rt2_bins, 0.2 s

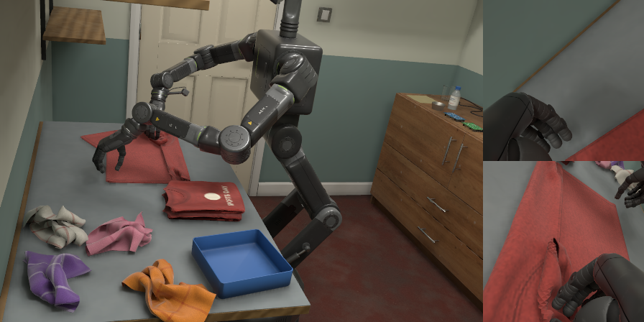R 418 -156 20, 0 0 -100, 28 96 0, 9, tips 15 35 125, 21 59 126, 4 60 125, -13 58 122, -28 59 110. L 597 204 47, 0 0 -100, -100 0 0, 30, tips 15 -24 124, 21 -69 125, 4 -69 125, -12 -70 122, -28 -72 109. Base. Camera 608 1754 784, -26 -88 -40, -97 22 13

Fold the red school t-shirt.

0 128 128 128 128 128 128 255 128 132 128 128 125 128 128 126 128 128 126 128 128 125 128 128 128 128 128 128 128 175 128 128 128 128 128 128 128 128 128 128 128 128 128 128 128 128 128 128
